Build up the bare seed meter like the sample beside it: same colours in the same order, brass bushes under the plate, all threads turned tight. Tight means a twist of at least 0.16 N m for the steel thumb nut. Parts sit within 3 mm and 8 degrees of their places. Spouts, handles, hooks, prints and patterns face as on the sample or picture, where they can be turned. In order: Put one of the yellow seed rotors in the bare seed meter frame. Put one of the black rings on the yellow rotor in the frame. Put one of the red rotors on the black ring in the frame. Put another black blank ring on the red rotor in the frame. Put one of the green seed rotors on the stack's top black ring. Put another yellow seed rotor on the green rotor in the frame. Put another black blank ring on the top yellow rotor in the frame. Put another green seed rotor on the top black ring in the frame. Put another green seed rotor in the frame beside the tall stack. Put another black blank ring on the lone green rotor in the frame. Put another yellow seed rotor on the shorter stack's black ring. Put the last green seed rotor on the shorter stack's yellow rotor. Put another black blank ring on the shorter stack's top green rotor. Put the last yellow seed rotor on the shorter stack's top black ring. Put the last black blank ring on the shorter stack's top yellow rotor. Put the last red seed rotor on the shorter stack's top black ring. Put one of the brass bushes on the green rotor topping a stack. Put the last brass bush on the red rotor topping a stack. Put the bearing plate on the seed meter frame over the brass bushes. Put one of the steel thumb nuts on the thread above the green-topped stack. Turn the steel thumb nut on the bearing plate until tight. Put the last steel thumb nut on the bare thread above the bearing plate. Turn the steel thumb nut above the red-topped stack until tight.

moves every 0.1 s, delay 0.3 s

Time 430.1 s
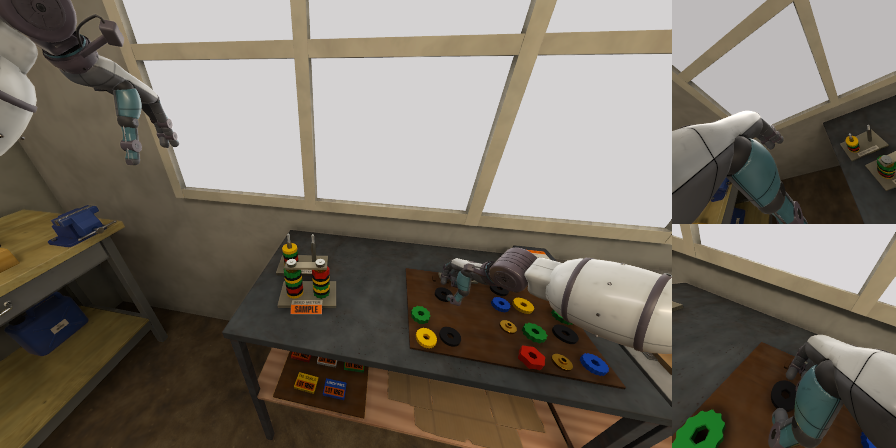C532 R592652395471596503512500599033t523521638i523595641m509554593e655568269 L400532387500600500507500400119t522514652i530370654m506370654e348552293

R502514510
R501514506
R501512502
R500508500
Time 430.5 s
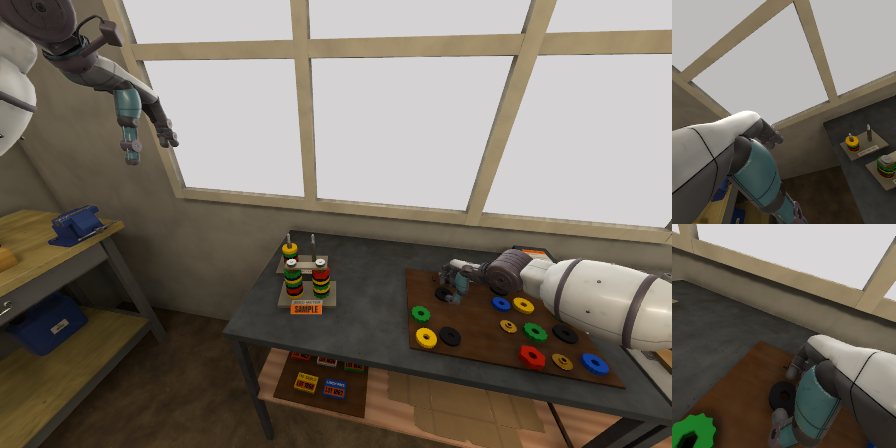C532 R592656399471596503511501599033t523521638i523595641m509554593e653569271 L400532387500600500507500400119t522514652i530370654m506370654e348552293

hold
hold
R500500500t501502496i501499497
Rt501505495i501496495
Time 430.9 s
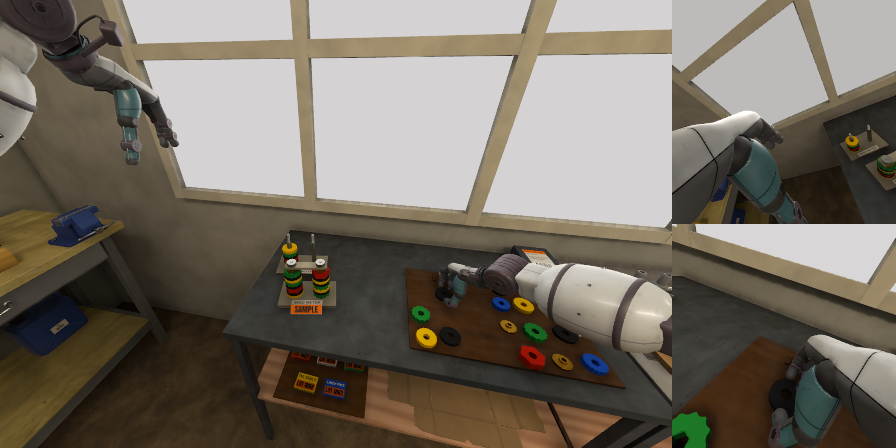C532 R593661400471596503511500599034t523521638i523595641m509554593e652572273 L400532387500600500507500400119t522514652i530370654m506370654e348552293

Ri501496495
Rt500504498i501496497
Rt499500502i500498500
Rt500505501i501493500m500500497
Rt500510499i501489498m500499496
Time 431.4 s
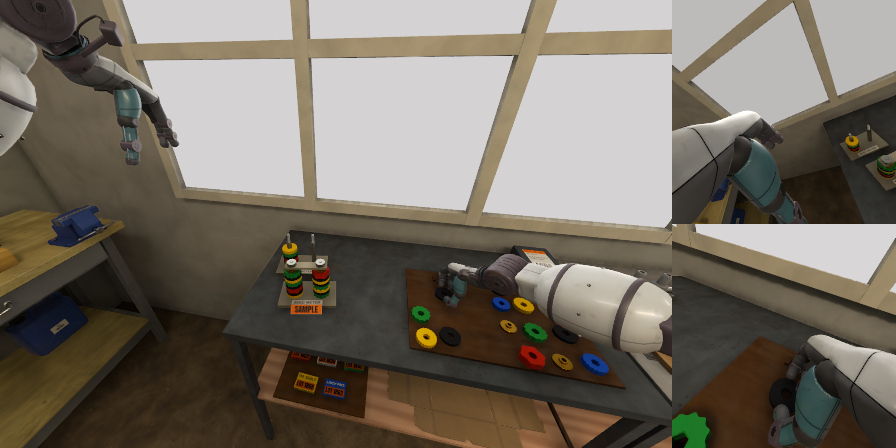C532 R593661400471596503511500599029t524524634i524593636m509554593e652572273 L400532387500600500507500400119t522514652i530370654m506370654e348552293

Rt501512498
Rt501512497i502489496m500500496
Rm500500496
Rm500500496
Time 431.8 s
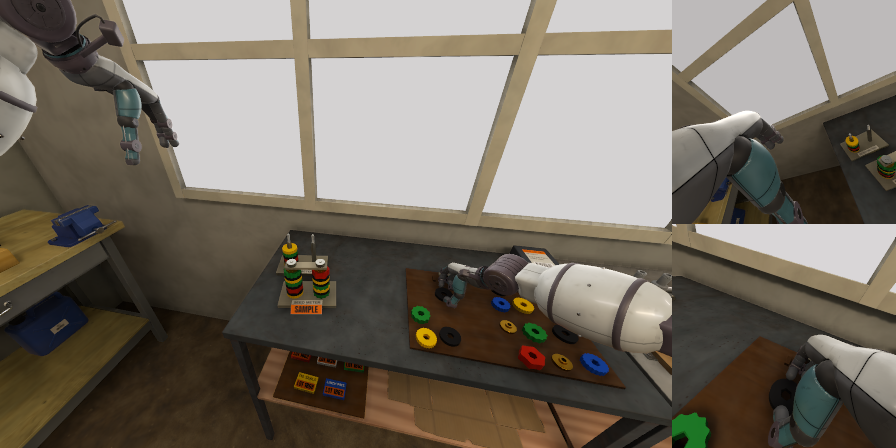C532 R593661400471596503511500599029t524523636i524592637m509554590e652572273 L400532387500600500507500400119t522514652i530370654m506370654e348552293

R500500500m500500496
R500499500
Rm500500496
hold
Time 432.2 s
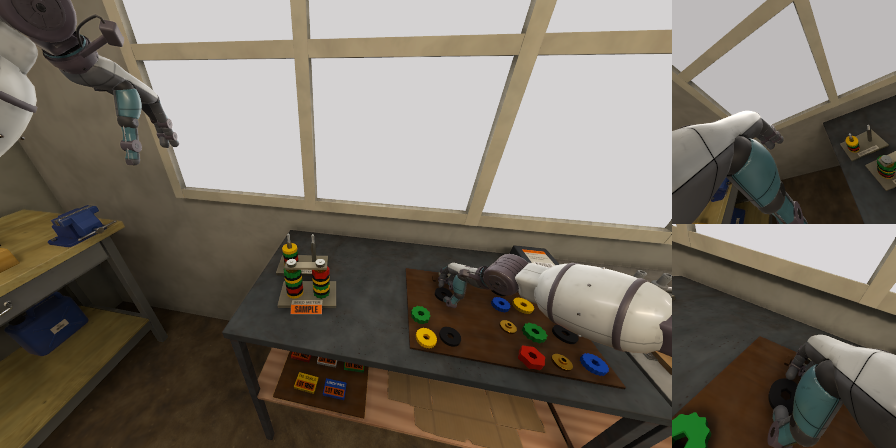C532 R593661400471596503511500599029t524524636i525592637m509554585e652572273 L400532387500600500507500400119t522514652i530370654m506370654e348552293

Rm500501497
hold
hold
R500494500m500501498
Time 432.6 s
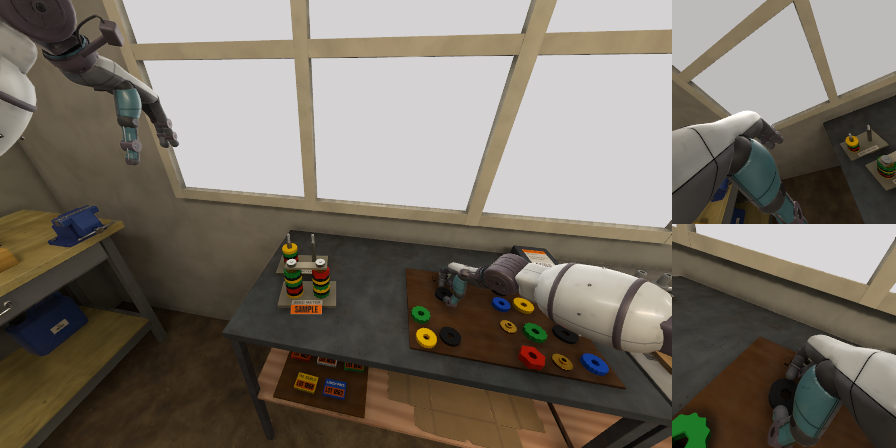C532 R593660400471596503511500599029t524523636i525592637m509554581e652572273 L400532387500600500507500400119t522514652i530370654m506370654e348552293

R497486501
R488476504e500490504
R476472507e497489510
R463470511500500500500e491492517
R454472514500501500500e486496523
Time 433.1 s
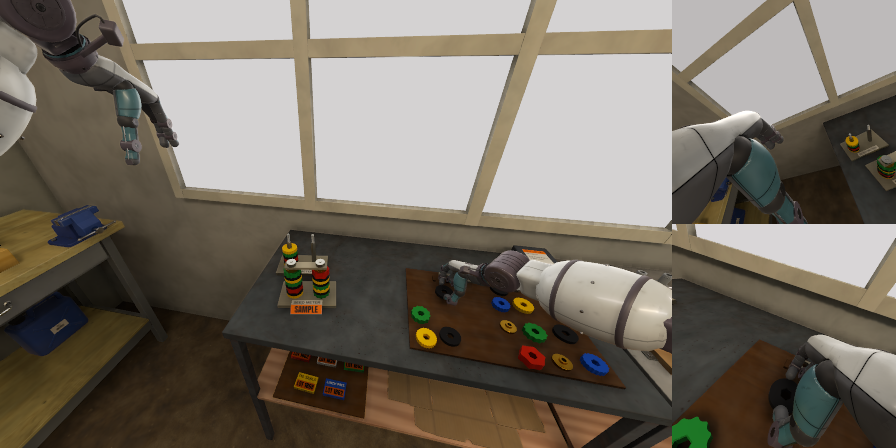C532 R592657400471596503511500599030t524523636i525592637m509556578e652571272 L400532387500600500507500400119t522514652i530370654m506370654e348552293

R448473516e482496527
R447476515500501500500e479498530
R447476516500501500500e477498530
R447476516500502500500e475497531
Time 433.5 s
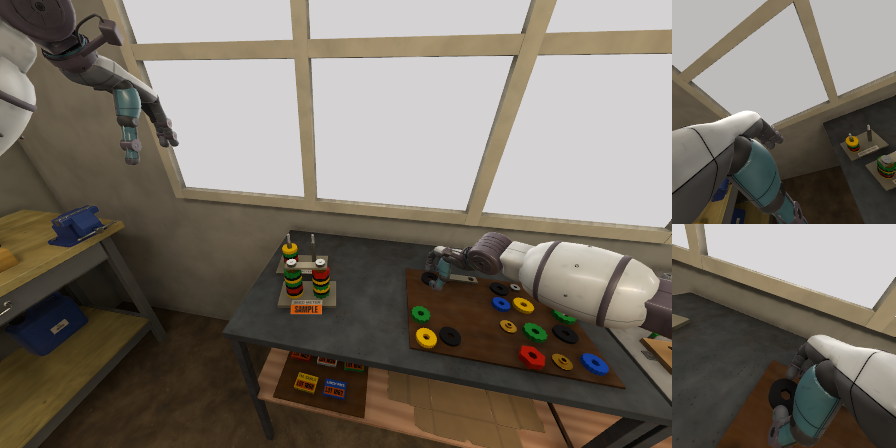C532 R577645405471596504512500599030t524524636i525592637m509556578e649568278 L400532387500600500507500400119t522514652i530370654m506370654e348552293

R447477516e472496532
R447478516500501500500e471496531
R447477516501501500500i501490497e469495531
R446479515e466495531
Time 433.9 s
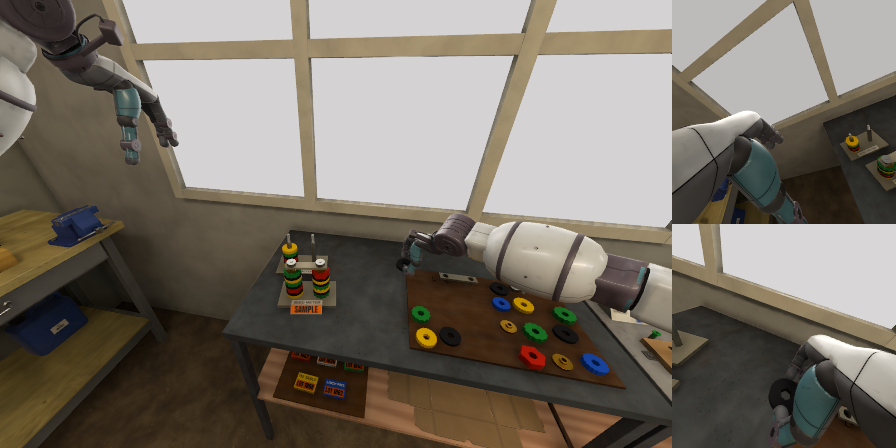C532 R555635411471596504514500599030t524524636i525592637m509556578e640567290 L400532387500600500507500400119t522514652i530370654m506370654e348552293

R447479516500502500500e464494531
R446477517e462492530
R446481516500502500500e460493529
R445481516e457493528
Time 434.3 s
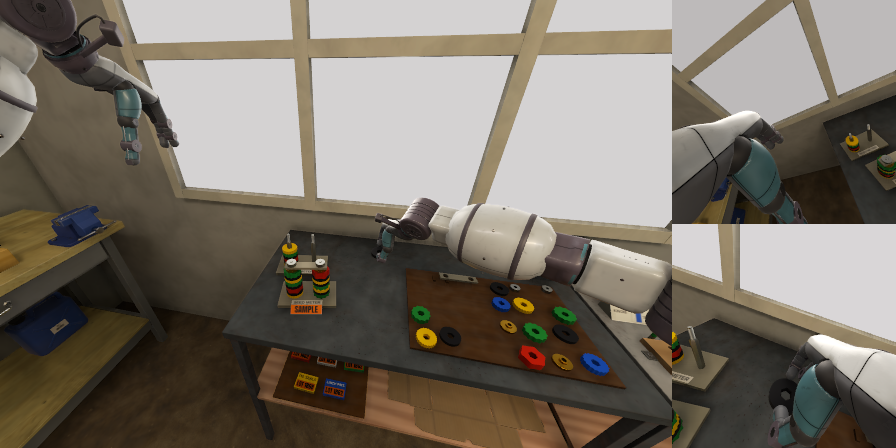C532 R534627418471596504515500599030t524524636i524592637m509556578e628565303 L400532387500600500507500400119t522514652i530370654m506370654e348552293

R445485516501501499500e454495527
R444490517501501499500e451497525
R443496517501502500500e449499524
R443498518e447499521
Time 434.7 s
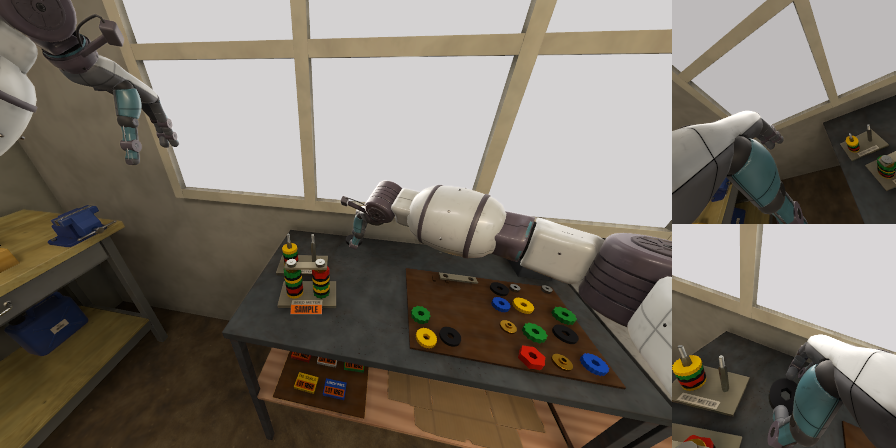C532 R515620424471596505517501598030t524524636i524592637m509556578e611562315 L400532387500600500507500400119t522514652i530370654m506370654e348552293

R443503516500502500500e444501519
R444505517e442502516
R447508515e444504512
R453510514501501500500e449505508
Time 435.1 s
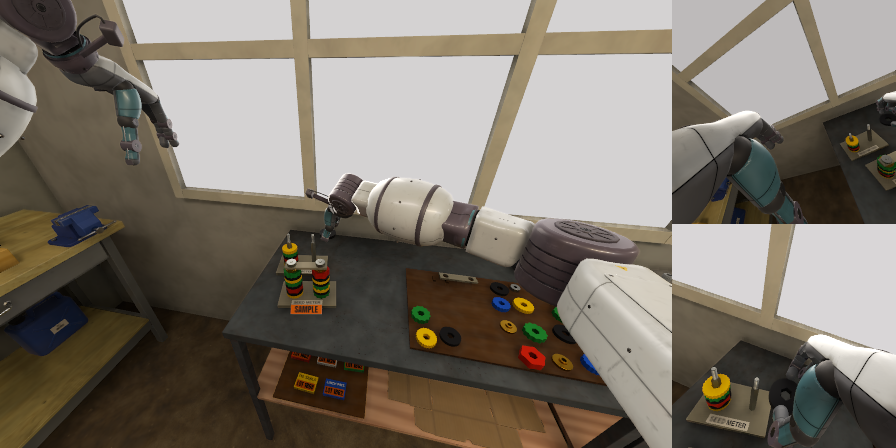C532 R489617431471596505519501598030t524524636i524592637m509556578e591561325 L400532387500600500507500400119t522514652i530370654m506370654e348552293

R466507510
R480506506
R492503504501501500500
hold
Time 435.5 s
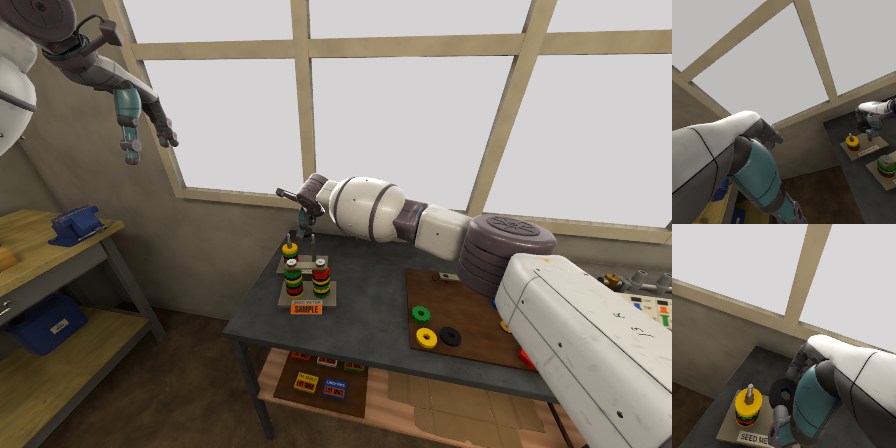C532 R469620437471596505521501598030t524524636i524592637m509556578e568562330 L400532387500600500507500400119t522514652i530370654m506370654e348552293

R500500500
R500501500
hold
hold
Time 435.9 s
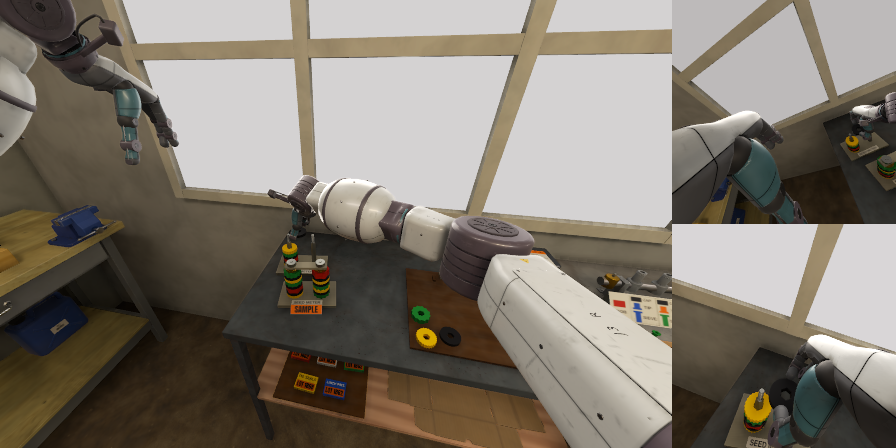C532 R465621439472596506521500598030t524524636i524592637m509556578e561563331 L400532387500600500507500400119t522514652i530370654m506370654e348552293

hold
hold
R492500502
R483500504t500512496i501491498
R475501504t500511496
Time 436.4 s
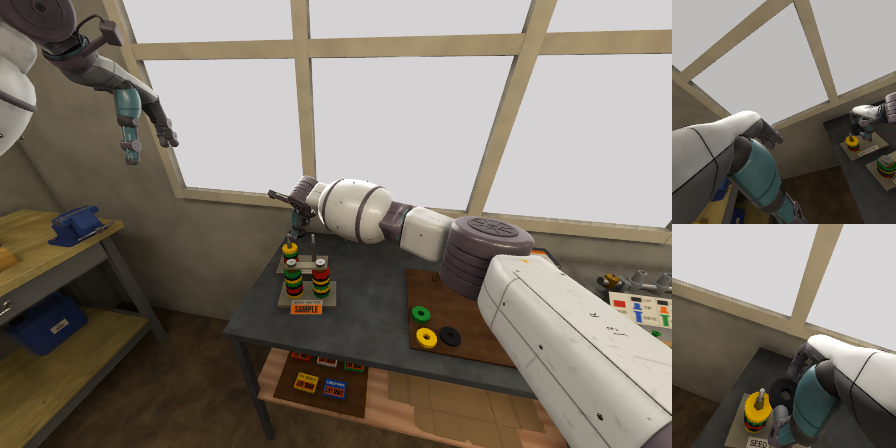C532 R465622439471596506521500598030t524524636i524592637m509556578e561563331 L400532387500600500507500400119t522514652i530370654m506370654e348552293

R475502504i501492498
R483506503
R492510502t500509497e489502500
R499517501e496505499
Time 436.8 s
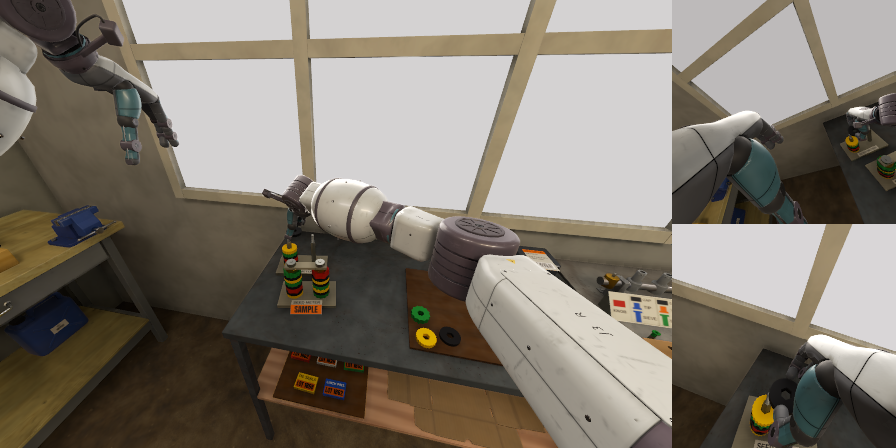C532 R459622440471596506521500598029t524524636i524593638m509556578e554563331 L400532387500600500507500400119t522514652i530370654m506370654e348552293

R501521501e497509498
R501522500e498511498
R499519500
R499516500
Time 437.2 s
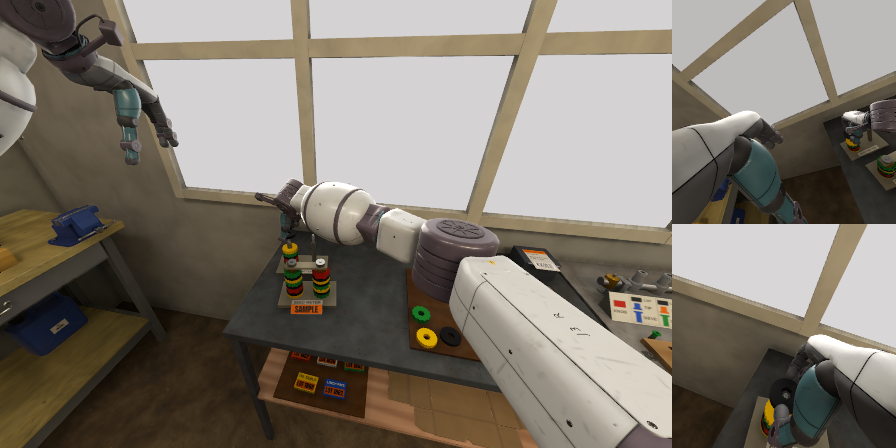C532 R455625441472596506521500598029t524525635i524593638m509556578e549564331 L400532387500600500507500400119t522514652i530370654m506370654e348552293

R499515500
R500515500
R501515501
R501509501
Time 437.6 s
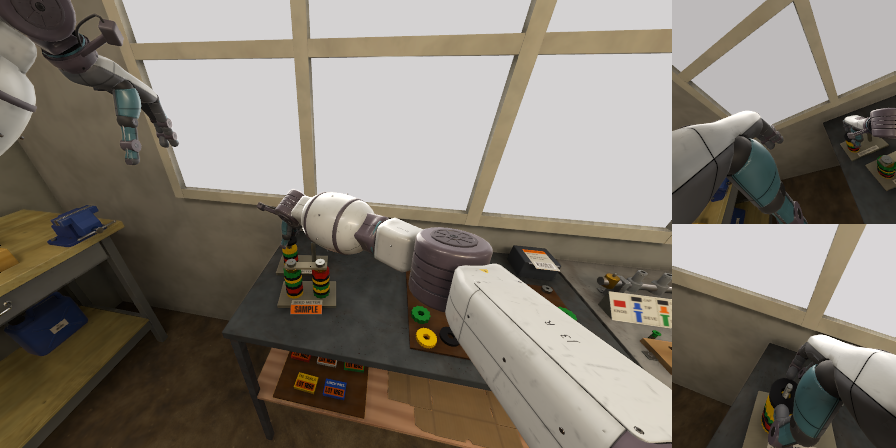C532 R455633441471596506521500598029t524524635i524593638m509556578e547569330 L400532387500600500507500400119t522514652i530370654m506370654e348552293

hold
hold
Rt501507498i501494498
Rt500502500i500498500
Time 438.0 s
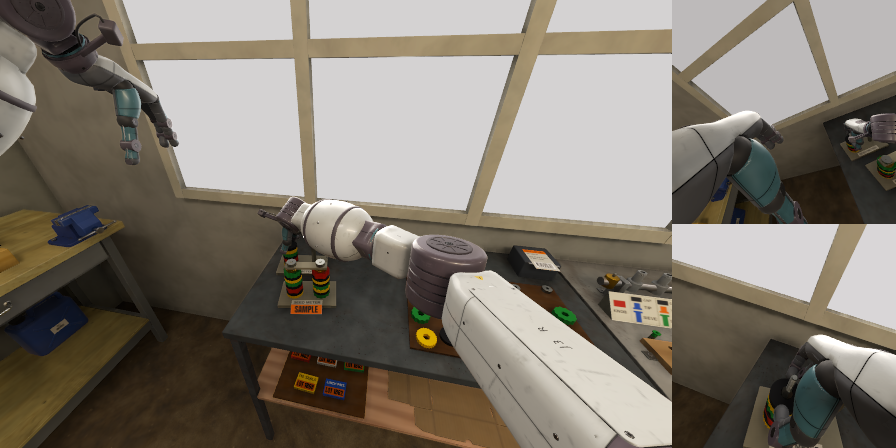C532 R455638441471596506521500598030t524524635i524593637m509556578e546572330 L400532387500600500507500400119t522514652i530370654m506370654e348552293

R500501501500499500500t500500501i500500501
Rt499499502i499501502
R500501500t499499502i500502503
Rt498499502i499502503
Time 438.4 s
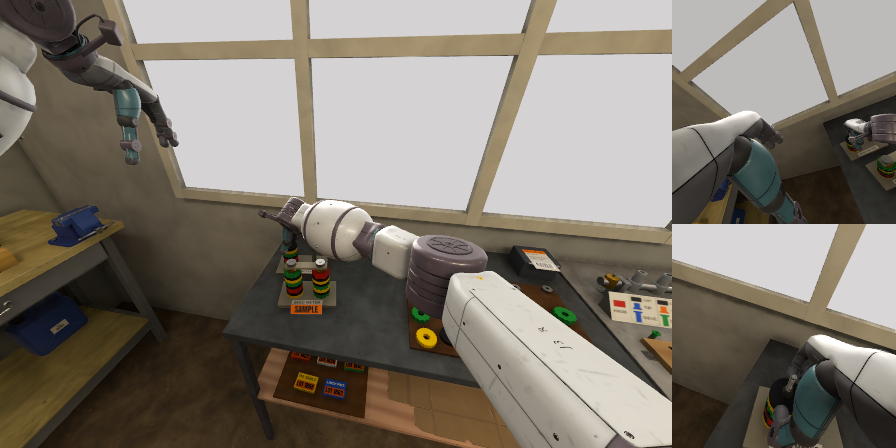C532 R455639441471596506521500598030t525523635i524592637m509556578e546572330 L400532387500600500507500400119t522514652i530370654m506370654e348552293

Rt500497506i499504506
Rt498494510i498503508m500499504
Rt498494509i498505507m500498508
Rt496497504i499502502m500499511
Rt498500500m500499509
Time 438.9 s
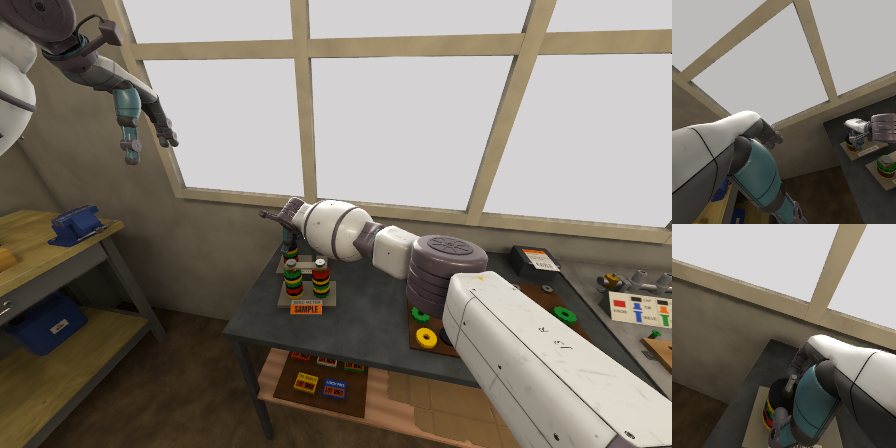C532 R455639441471596506521500598034t523521639i523596642m509556578e546572330 L400532387500600500507500400119t522514652i530370654m506370654e348552293

Rt500501499m500501506
Rt502500499m500500504
hold
R500499500
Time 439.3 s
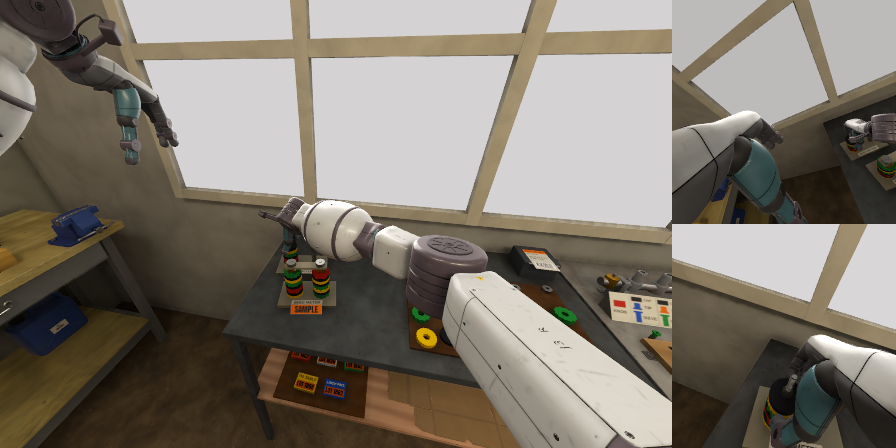C532 R455639441471596506521500598040t520516647i522599647m509554589e546572330 L400532387500600500507500400119t522514652i530370654m506370654e348552293

hold
R500498500
R500492500
R500482500
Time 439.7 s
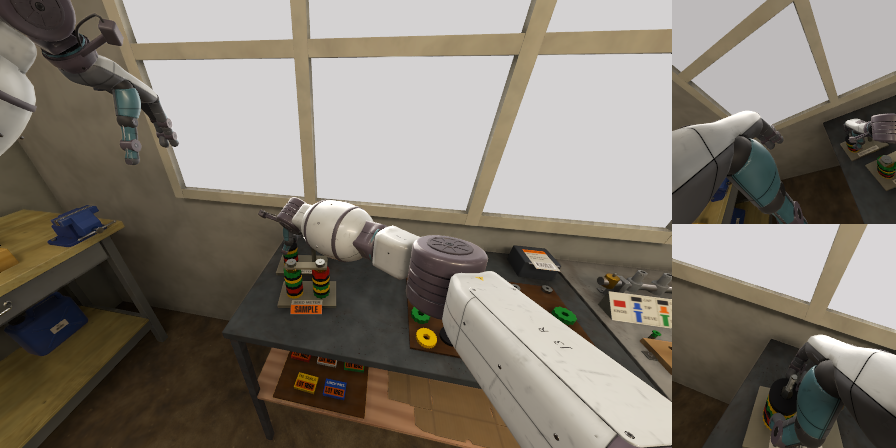C532 R455639441471596506521500598040t522517646i522599647m509554593e546572330 L400532387500600500507500400119t522514652i530370654m506370654e348552293

R500466500e506480504
R502456498t501502497i501499497e511475505
R515455491500499500500t501504495i501497497e529476504
R530466482499497500500t500508499i501492499m500500499e548485501
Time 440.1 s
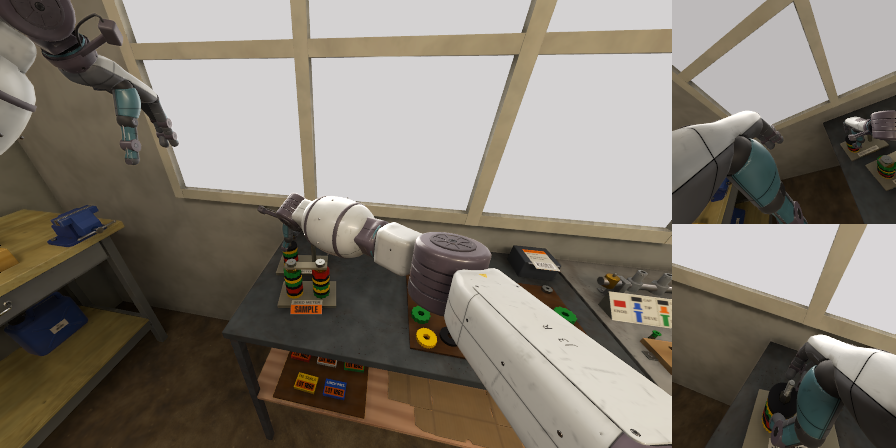C532 R455634441471596506521500598040t522517646i522599647m509554593e547570330 L400532387500600500507500400119t522514652i530370654m506370654e348552293

R543479476499495500500t500500498i500499498m500501500e563492496
R549490472499494500500t500502499i500498499e568497492
R552498470499494500500t501510497i501490497m500500498e569501487
R551500470499494500500t501500497i501501497m500500501e566501484
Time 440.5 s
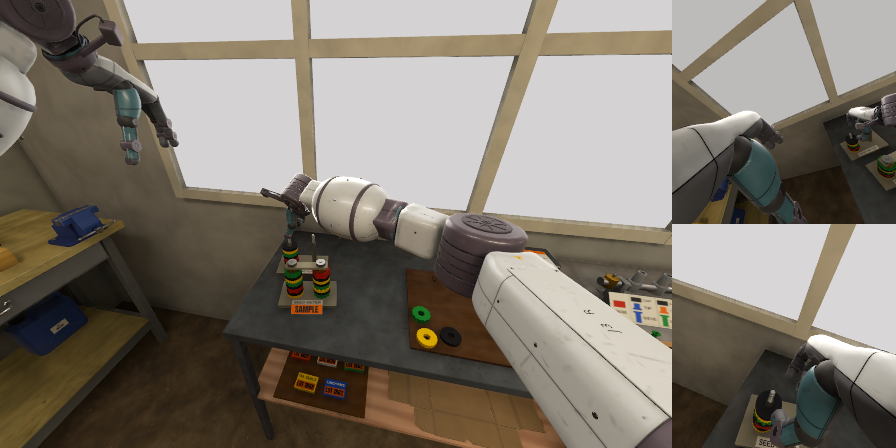C532 R462618436472596506518499598032t523522643i523594645m509554592e559562332 L400532387500600500507500400119t522514652i530370654m506370654e349552293

R550500470499494500500t500505499i500496499m500500499e563501480
R550501469499494500500t500493499i499507499m500500502e560501477
R551500469499493500500t500496499i500504499m500500501e559500474
R552500470499493501500e556499472
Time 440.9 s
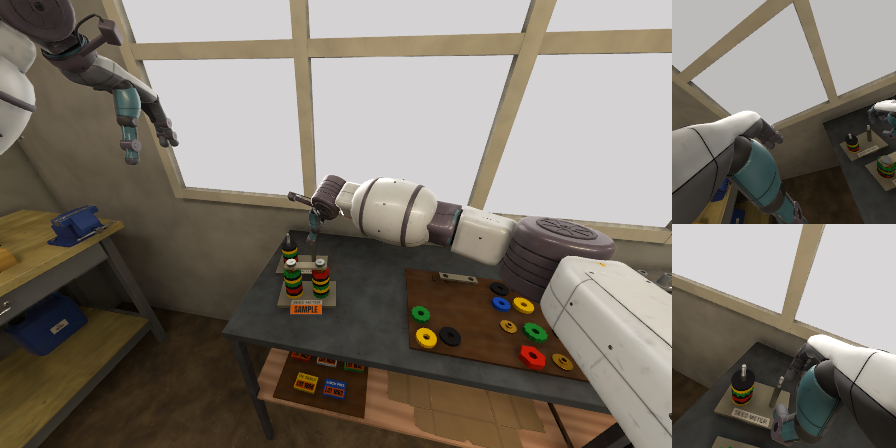C532 R482616424471596504511499599026t523526640i524591641m509554592e585561327 L400532387500600500507500400119t522514652i530370654m506370654e348552293

R552503470498494501500e554500470
R551505470499494500500t500499500e551500468
R550509470499493500500e548501466
R550513470499493500500e546502464
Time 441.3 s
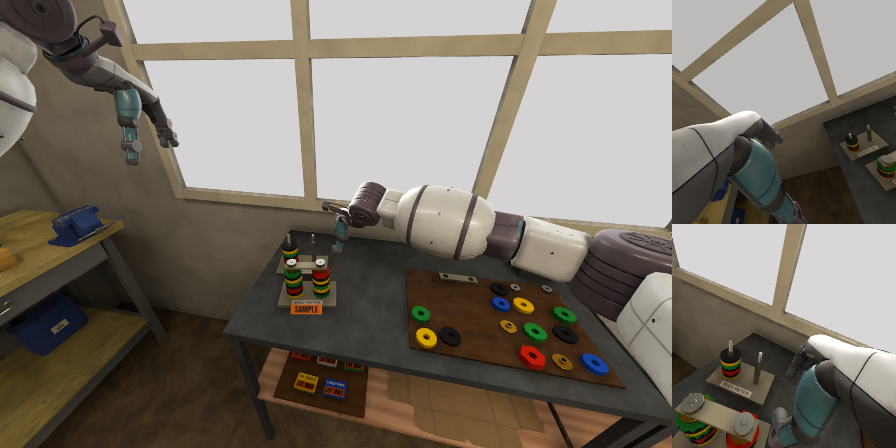C532 R499616414471596502503499600033t523522639i524595641m509554593e609561317 L400532387500600500507500400119t522514652i530370654m506370654e348552293

R549517470499494500500e543503463
R548521471499494500500e539505462
R547522472499494500500e536504461
R547524473499494500500e533503461
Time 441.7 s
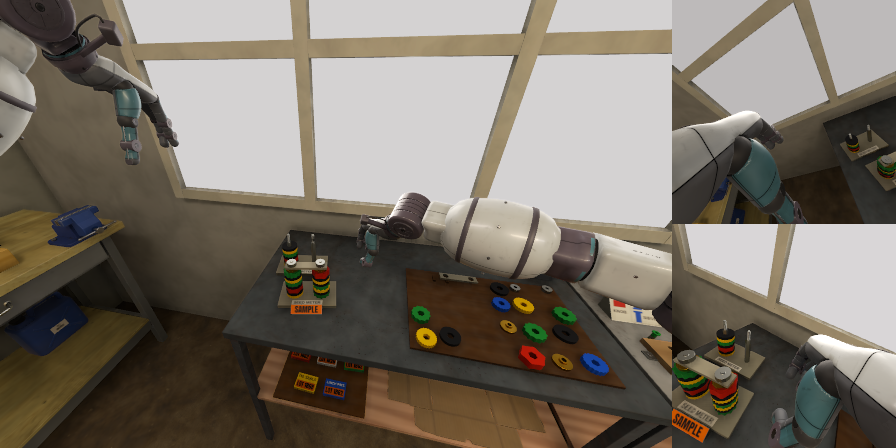C532 R522620400471596499494499600034t523521639i524596640m509554593e628561303 L400532387500600500507500400119t522514652i530370654m506370654e348552293

R546527472499494500500e531504461
R545527473499494500500e528503462
R543529474499494500500e524503463
R541532475499494500500e521503466
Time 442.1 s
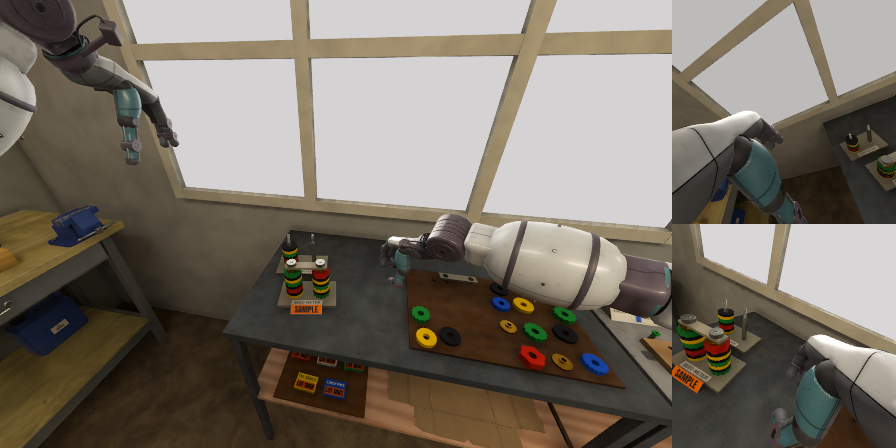C532 R541629388471596496486499599034t523521639i524596640m509554593e643563288 L400532387500600500507500400119t522514652i530370654m506370654e348552293

R537533478499494500500e517504470
R532532481499495500500e513505476
R522523488500496500500e508502483
R513517492
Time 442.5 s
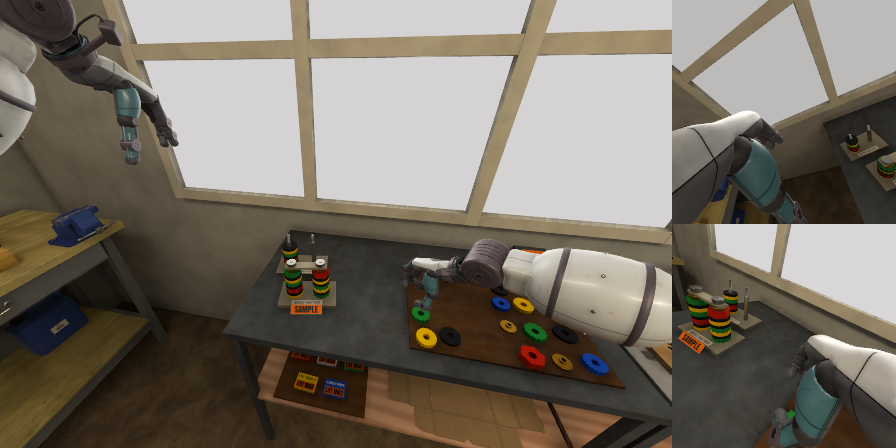C532 R558641378472596494477500597034t523521639i524596640m509554593e653564272 L400532387500600500507500400119t522514652i530370654m506370654e348551293

R506507497
R503503499
R501501500
hold
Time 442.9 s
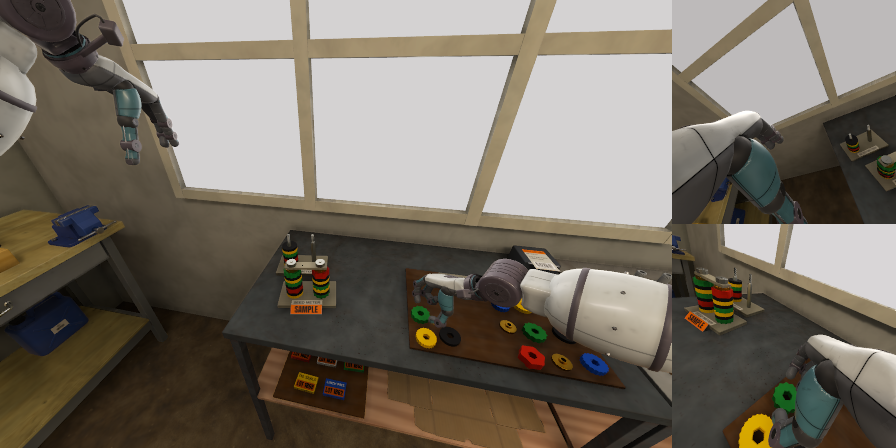C532 R566649373472596492473500596034t523521639i524596640m509554593e657566265 L400532387500600500507500400119t522514652i530370654m506370654e348552293

hold
R499507506
R499513512
R498517514
R499516512
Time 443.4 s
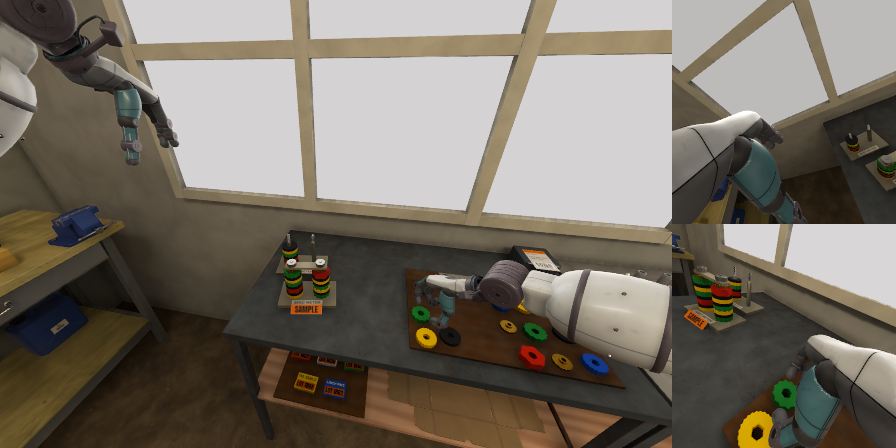C532 R567650373472596492473500596034t523521639i524596640m509554593e657566265 L400532387500600500507500400119t522514652i530370654m506370654e348552293

R499515508
R501513503
R500508500
hold
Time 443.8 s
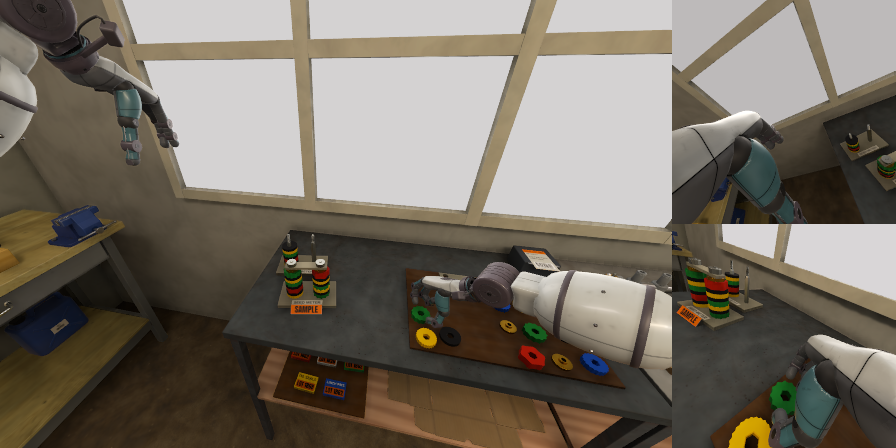C532 R566655377472596492473500596034t523521639i524596640m509554593e655569269 L400532387500600500507500400119t522514652i530370654m506370654e348552293

hold
Rt500502497i500498497
Rt501505495i501495495
Rt501505495
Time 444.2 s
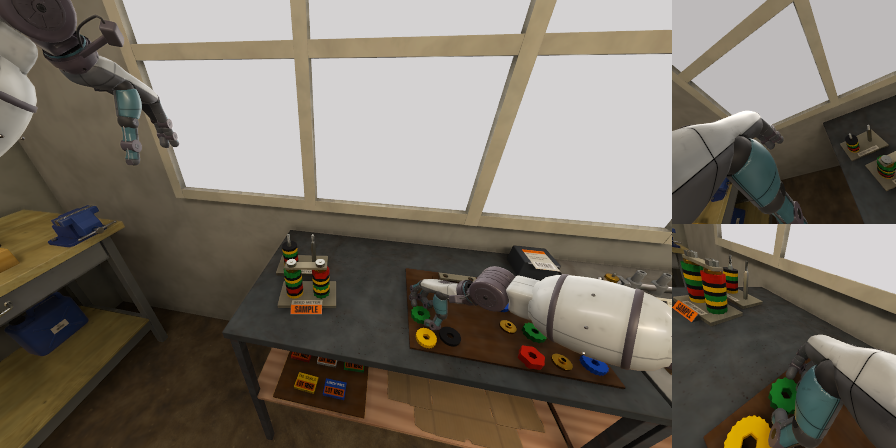C532 R566660378472596492473500596034t523521639i524596640m509554593e654571270 L400532387500600500507500400119t522514652i530370654m506370654e348552293

Rt500502498i500501500
Rt499501502i500498501m500500499
Ri500497501m500500497
Rt500502501i500496499m500500496
Rm500500496
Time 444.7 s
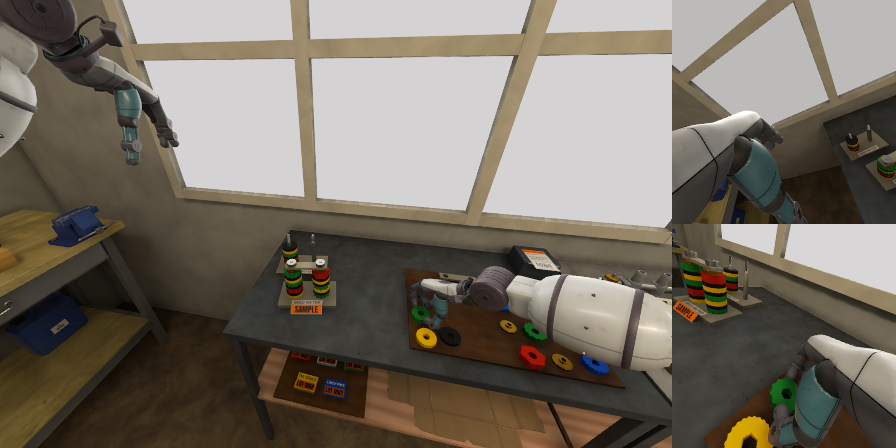C532 R566659378472596492473500596028t524525634i524592636m509554593e654571270 L400532387500600500507500400119t522514652i530370654m506370654e348552293

R500501500
Rm500500498
R500500500i500498499
hold
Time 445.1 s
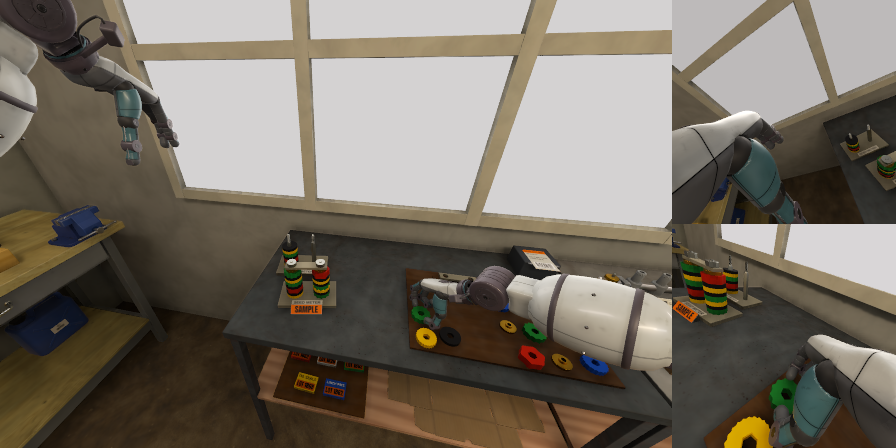C532 R566659378472596492473500596028t524524636i524592637m509554589e654571270 L400532387500600500507500400119t522514652i530370654m506370654e348552293

hold
Rt500503499
R500499500t500504499i500497499m500500499
Ri500496499m500500498
Rt501505498i501495498
Rm500500498
Rt501506498i501494498m500500498
Rt500507498m500500498
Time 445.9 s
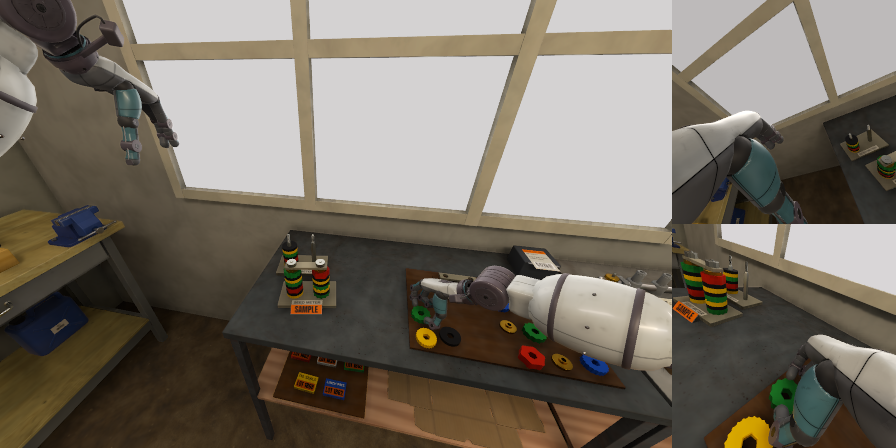C532 R566659378472596492473500596028t524525636i524592637m509554586e654571270 L400532387500600500507500400119t522514652i530370654m506370654e348552293

R500496501i501493498m500500498
R500490501t500508498i501492498
R497478502t500509498m500501498e502489501
R492467504e501486504
R483458510500501500500t500510497i501491497m500501498e498485510
